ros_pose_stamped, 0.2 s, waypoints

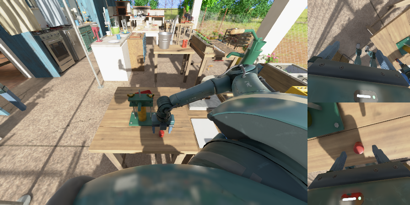R 328 -266 50, -1 1 -100, -58 -81 -1, 78. L 541 232 329, 0 0 -100, 0 -100 0, 110. Base. Head -35 43. Camera 97 -48 571, 59 -42 -69, -58 -82 0
right_pose: {position: {x: 0.3277, y: -0.2660, z: 0.0496}, orientation: {x: -0.953, y: 0.304, z: 0.005, w: 0.005}}
right_gripper: {position: 0.0777}
left_pose: {position: {x: 0.5409, y: 0.2323, z: 0.3291}, orientation: {x: 1.000, y: 0.000, z: 0.000, w: 0.000}}
left_gripper: {position: 0.1100}
base: {forward: 0.0000, left: 0.0000, turn_left: 0.000}
head: {pan: -0.615, tilt: 0.757}

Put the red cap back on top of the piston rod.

right_pose: {position: {x: 0.3278, y: -0.2660, z: 0.0256}, orientation: {x: -0.951, y: 0.308, z: 0.006, w: 0.004}}
right_gripper: {position: 0.0517}
left_pose: {position: {x: 0.5408, y: 0.2322, z: 0.3292}, orientation: {x: 1.000, y: 0.000, z: 0.000, w: 0.000}}
base: {forward: -0.0002, left: 0.0001, turn_left: 0.000}
